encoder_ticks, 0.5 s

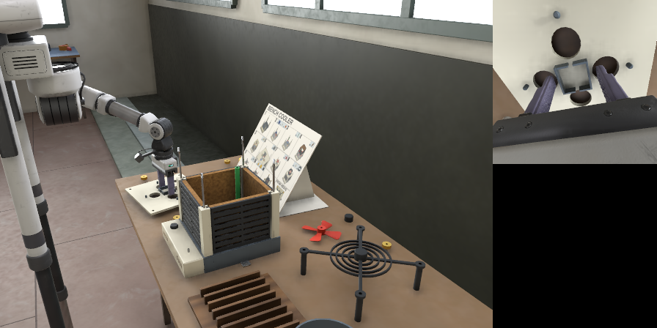R joints -88 87 117 131 111 72 123, 540 135 36, 0 0 -100, -18 98 0, 65. Torso joints 687. Base. Camera 231 -1260 725, 38 84 -40, 91 -42 -2
1042,3033,3376,3534,3306,2873,3449,65,687,0,0,2048

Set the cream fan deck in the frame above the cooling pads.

1043,3033,3375,3534,3305,2873,3450,35,687,0,0,2048
